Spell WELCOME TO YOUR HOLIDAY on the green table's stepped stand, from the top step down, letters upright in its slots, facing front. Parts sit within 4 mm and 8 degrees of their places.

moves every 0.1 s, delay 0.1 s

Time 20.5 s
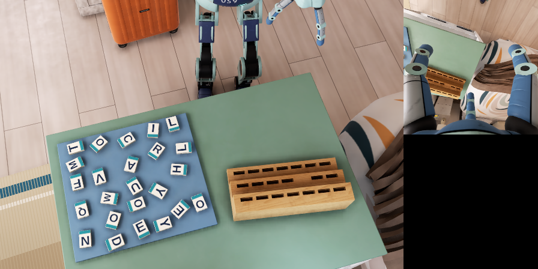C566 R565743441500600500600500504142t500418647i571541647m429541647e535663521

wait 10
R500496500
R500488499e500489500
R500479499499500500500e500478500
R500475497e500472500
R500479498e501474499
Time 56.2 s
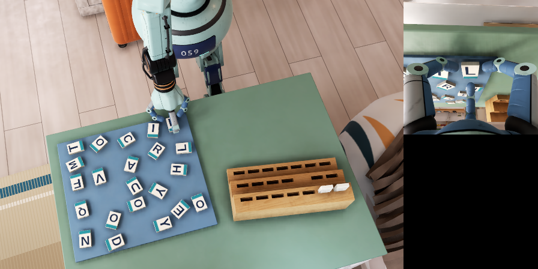C566 R478815401509595471596484479047t500468632i527515632m473516633e477669427

hold
R500500500
Rt500511500i490495500m510494500
hold
Rm506496500
Rt500499500i500499500
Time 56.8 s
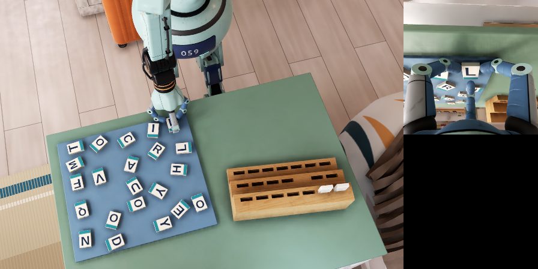C566 R478815401509595470596484479033t500475633i522514634m480511633e477669427

R500501500t500501498i497495497m501499498
Rt500503497i495494495m504498497
hold
Rt500505498i495494497m504498498
hold
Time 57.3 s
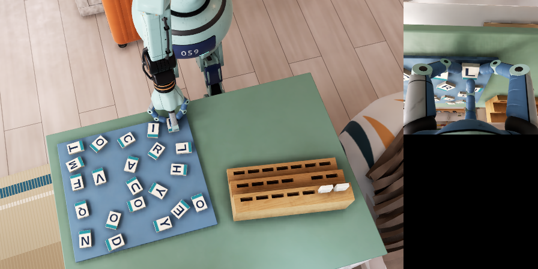C566 R478815401509595470596484479030t500474633i520514632m484509630e476669427

hold
R500497500
R500493500
R500486500
R502482499500498501500
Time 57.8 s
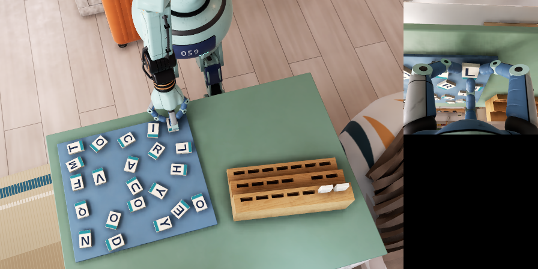C566 R478813401509595470596484479029t500474633i520514633m485508629e477666431

R510484494499488503500
R519489487499477506500
R526490482498470508500i496492497
R530489479497467509500
R533489478496466510500
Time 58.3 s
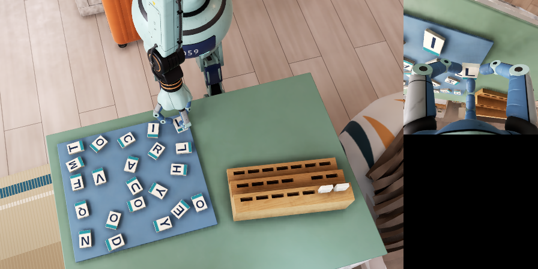C566 R487805395510595471599494516029t500474633i520514633m485508629e486661436

R535488477495466511500
R537487476494467511500
R539487474494467511500
R540487473493467512500
R541486472492467512500
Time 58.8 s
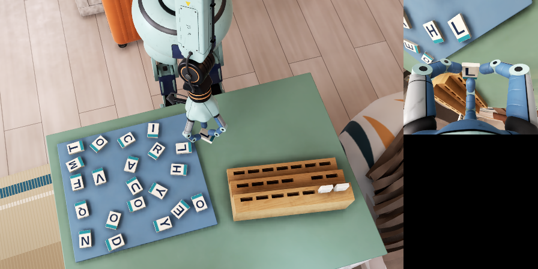C566 R507799382509594468568518571029t500474633i521514633m485508629e497661438

R542486472491468512500
R544486470490469513500
R546485469489470514500
R547484469488470514500
R547484469488470515500
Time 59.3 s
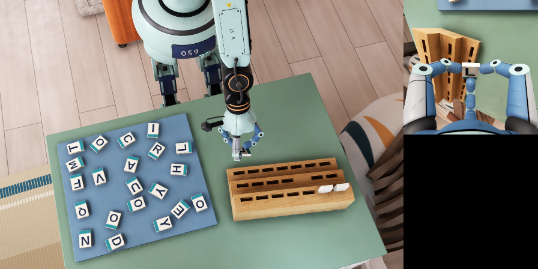C566 R532792366508589456509543590029t500474633i521514633m485508629e509663438

R547485468487471516500
R547486468486472516500
R546486468485473517500
R544487470484474518500
R541489473483475518500
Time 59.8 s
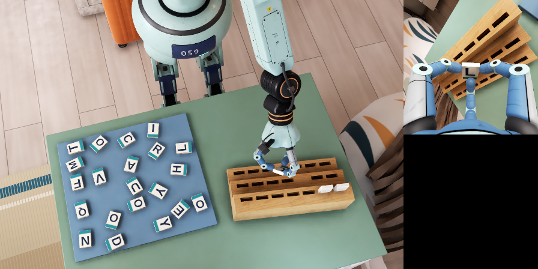C566 R557784349510579439448556565029t500474633i521514633m485508629e521670435

R534491478484479515500i496492496
R526495482487483512500
R514505487493491507500
R504514490497497502500
R500511494
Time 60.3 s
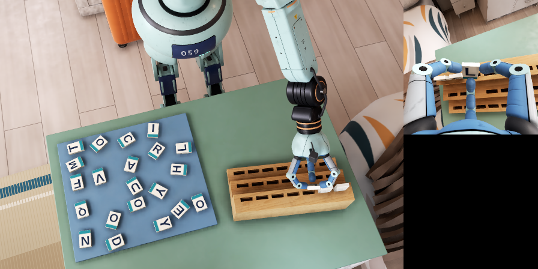C566 R572783339514567427421552533029t500474633i521513633m485508629e527677431

R499504498
hold
hold
R499508500502498500500
R498514501503497501500
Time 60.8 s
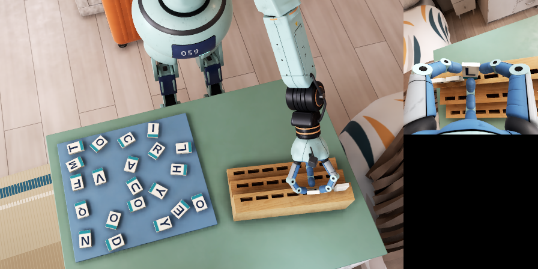C566 R571785338514567427421552532029t500474633i522513633m485508629e527679430

R497512499500498501500
R497506498496499500500
R496505501488500500500
R498505505480500500500
R501505508476499501500
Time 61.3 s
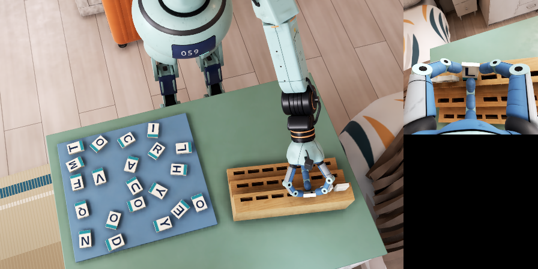C566 R569790338516559420420554524030t500473633i522512633m485508629e530683427

R501505508476499503500
R501504506485499503500i496494497
R500501502494500501500
hold
hold
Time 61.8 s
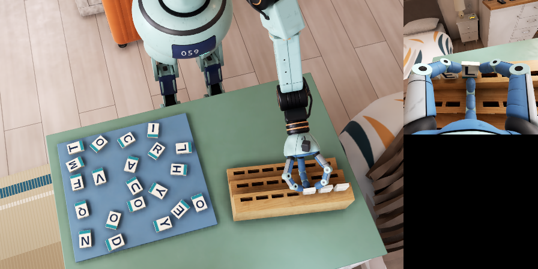C566 R570791340516536408418557508030t500474633i522512633m485508629e535690426

R501502504502499505500
R501503507506498510500
R501502505508499511500
R501502501508500509500t500505497i497495498
R501502499506500506500t500502499i499498499
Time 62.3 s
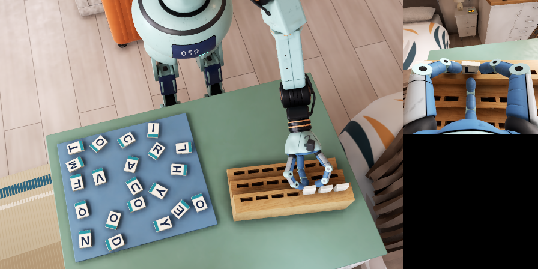C566 R570792342512545411411545511030t500474633i522512633m485508629e535687428

R501502499505500504500t500499500i501501500m499501500
Rt500497500i503502500m497502500
R500500500t500494500i505503500m495503500
Rt500496500i503502500m491505502
hold
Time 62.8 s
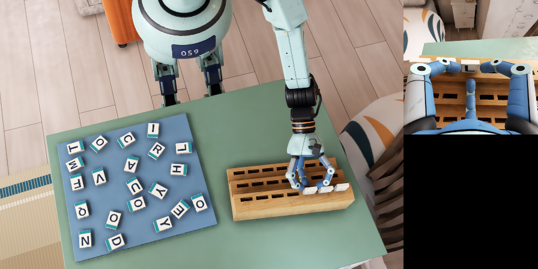C566 R570793342510550414409540513037t500470633i525514633m482510629e535686428

Rt500501499m494504502
Rm496502502
R500499500
R500496504
R499491508
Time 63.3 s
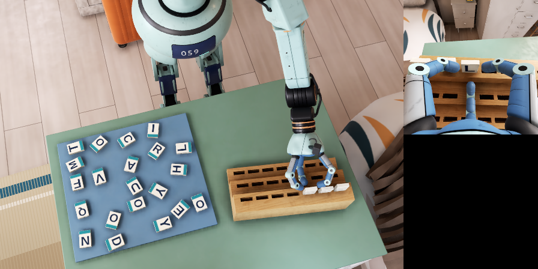C566 R570792342510550414409540513044t500470632i526515633m475514632e535685429

R499482511
R497477512501502498500t500499500i501501499m499501500
R489485512504508491500
R480496509506514483500i501501500m499501500
R471502509507519478500
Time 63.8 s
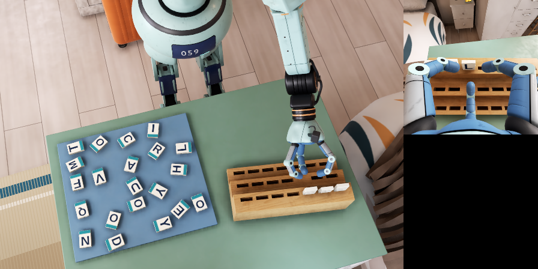C566 R567785348508553415415548522046t500469632i527515632m474515633e530676434

R466503510508522476500
R463504512508523475500
R462505513507524476500
R461505512506526477500
R460505512506527478500
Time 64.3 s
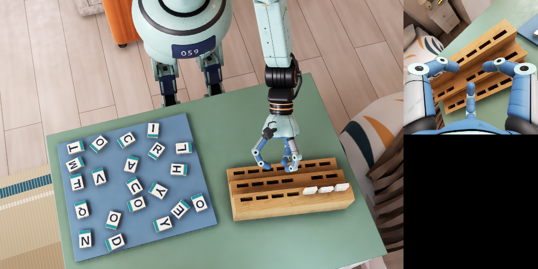C566 R547787354499563422461572558046t500469632i527516633m473515633e522670436

R459505513505527478500
R458505514505527479500
R457506514504528480500
R458506513503529481500
R458507513502530481500
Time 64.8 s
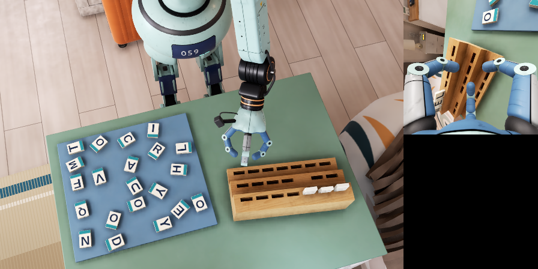C566 R524790362488572431525569568046t500469632i527516633m473515633e512665436

R457506514502530482500
R458506513501530483500
R459507513500530483500
R460506513499531484500
R460506513499531485500
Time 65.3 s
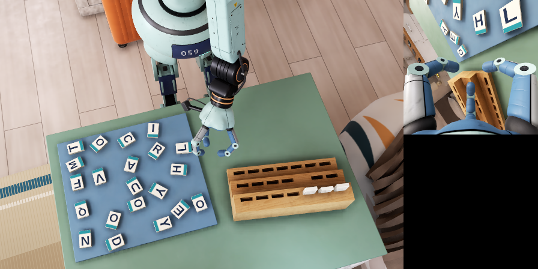C566 R500794369478579443578549538046t500469632i527516633m473515633e503663436

R461506512498531486500
R462507512497531486500
R462507512497532486500
R463506512496532487500
R464506511495532488500
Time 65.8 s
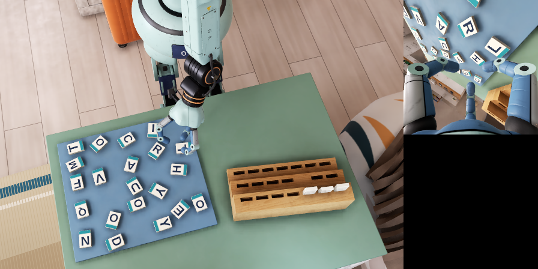C566 R479797376470584455595524481046t500469632i527516633m473516633e494663434

R465506511495533488500
R467506511495532488500
R467506510494532489500
R468506510494532490500
R470506510494533490500
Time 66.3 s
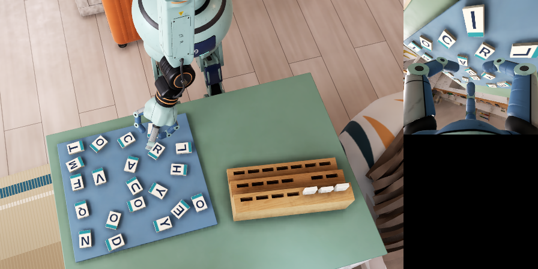C566 R460800382465587466569499427046t500469632i527516633m473516633e484664433

R472506509493533490500
R473506509493532490500
R477504507494527492500
R483503505495521494500
R491502503497512497500
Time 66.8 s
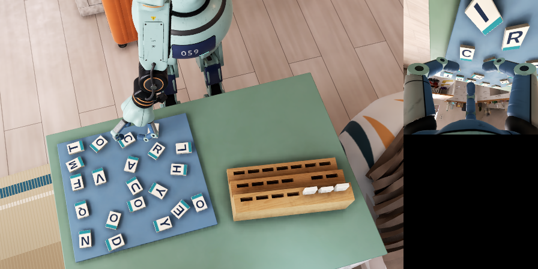C566 R445803386465590476517481403046t500469632i527516633m473516633e476665432

hold
hold
R500511501
R500523501500499500500
R500524500
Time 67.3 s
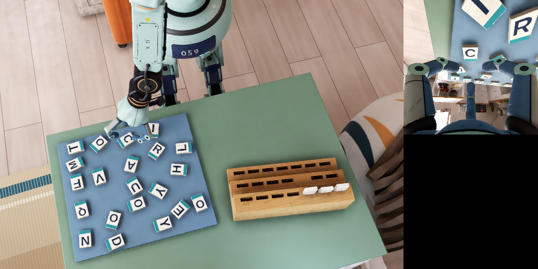C566 R444807387465591477510479403046t500469632i527516633m473516633e475669428

R500520500
R501514500
R500508500
R500503500
R500501500
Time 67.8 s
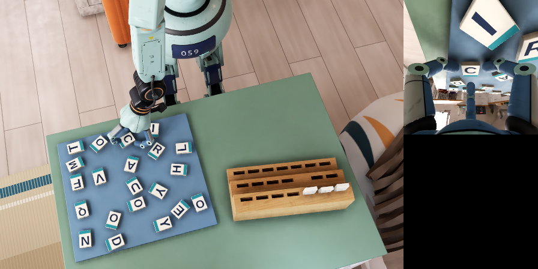C566 R444815387465591477510479403046t500469632i527516633m473516633e474674423

hold
Rt500505500i495497500m505497500
Rt500511500i490494500m509494500
R500501500m509495500
Rt500501500i498499500m505497500
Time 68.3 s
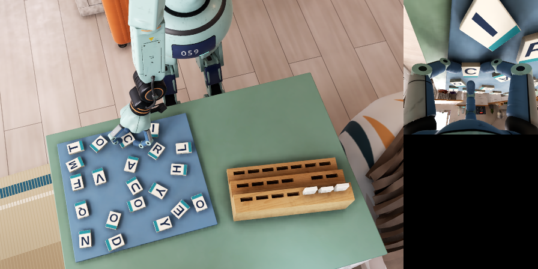C566 R444815387465591477511479403033t500475633i522514634m480511633e474674422

Rt500500499i498497498m501500499
Rt500502498i496494496m502499498
Rt500504498i494494496m503498497
Rt500504498
hold
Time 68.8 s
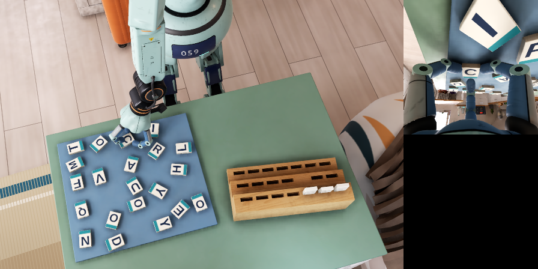C566 R444816387465591477511479403030t500475633i521514633m484509630e474674422

Ri496494497
Ri496493497
R500499500
R500496500
R500493500
R500487500
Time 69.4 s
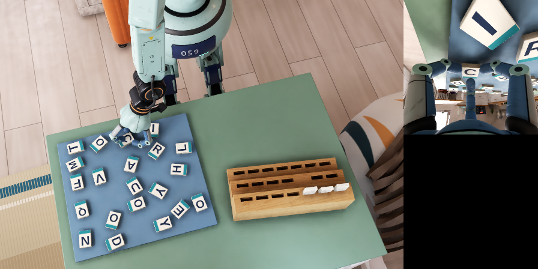C566 R444814387465591477511479403030t500474633i521514633m485509630e474673424

R501482500
R505485498500504498500
R511492495500509496500
R517495492500513494500
R521494490499515492500
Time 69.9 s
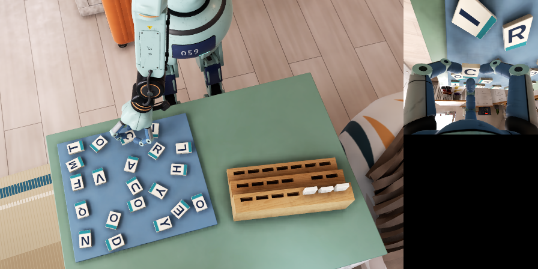C566 R449808385467592481498479402030t500474633i521514633m485509630e478668428

R525492489496517489500i497493497
R528491488494518487500
R534489485493520485500
R541488483491521484500
R548487480489523482500
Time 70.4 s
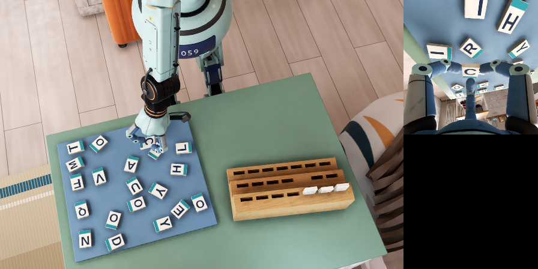C566 R467802378483596479458474413030t500474633i521513633m485509630e483665432

R554486478488524481500
R557485477488523482500
R559485476489522483500
R560486476490522482500
R561486477491522482500
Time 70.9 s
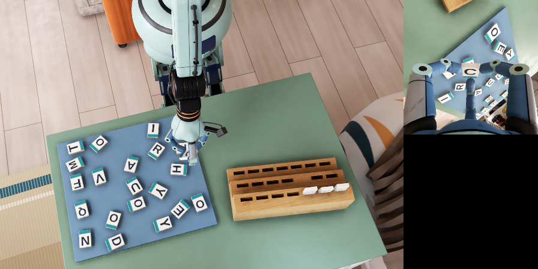C566 R497793365502592462419479446030t500474633i521513633m485509630e493662435

R563485476491522481500
R563485476492522481500
R563486476493522480500
R563485476494523479500
R563485475495525477500
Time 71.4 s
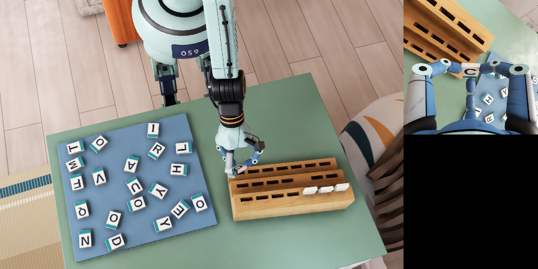C566 R530786351515583446401508486030t500474633i521513633m485509630e505664435

R562485475496526476500
R556487477498526478500
R548489481499525480500
R537491485500521483500
R524494490501515488500
